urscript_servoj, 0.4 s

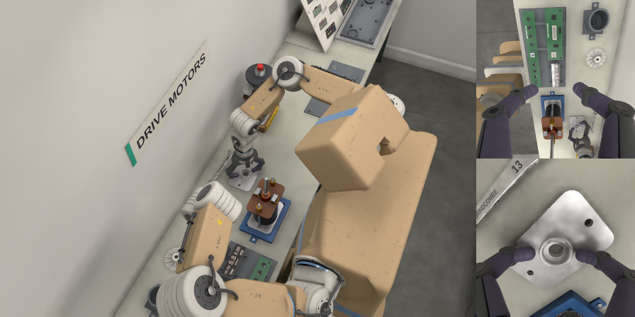R joints 92 14 -127 84 -54 4 -63, 409 -195 6, 0 0 -100, -72 -69 0, 47, tips 0 -32 130, 0 32 130. L joints 144 32 -112 127 -69 40 5, 296 218 316, 0 0 -100, 100 1 0, 46, tips 0 31 146, 0 -31 146. Torso joints 488. Base. Camera 4 563 1388, 28 -49 -83, -89 -45 -4
servoj([1.6092, 0.2526, -2.2136, 1.4662, -0.9359, 0.0726, -1.1000]) # right
rq_move(159) # right
set_thumb([0.000, -0.032, 0.130]) # right
set_index([0.000, 0.032, 0.130]) # right
servoj([2.5173, 0.5507, -1.9552, 2.2113, -1.1993, 0.6917, 0.0812]) # left
rq_move(162) # left
set_thumb([0.000, 0.031, 0.146]) # left
set_index([0.000, -0.031, 0.146]) # left
set_torso([0.488])
set_base([0.000, 0.000, 0.0000])

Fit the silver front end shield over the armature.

servoj([1.6087, 0.2526, -2.2139, 1.4660, -0.9354, 0.0717, -1.0999]) # right
rq_move(185) # right
set_thumb([0.000, -0.024, 0.130]) # right
set_index([0.000, 0.024, 0.130]) # right
